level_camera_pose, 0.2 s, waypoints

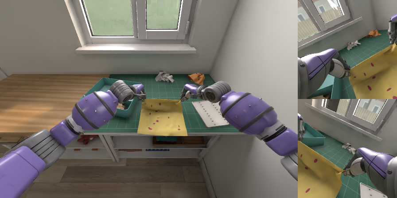R 192 431 480, -23 95 20, -12 -23 97, 0, tips 13 42 125, 19 51 126, 5 47 125, -13 47 122. L -31 430 476, 23 95 19, -14 23 -96, 0, tips 13 -44 124, 22 -49 125, 5 -49 126, -12 -47 122. Base. Head 4 42. Camera 519, 0 67 74, 100 0 0
R548608370477595520488477597000t500500500i500500500m500500500r500500500 L492608369523595519486523404000t500500500i500500500m500500500r500500500 B500500500 E500500

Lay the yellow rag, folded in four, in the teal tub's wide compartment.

R548607366476594523488474596000t503522492i500486494m500494497r500501500 L492607366525594523486527405000t506467482i496521489m500512494r500499500
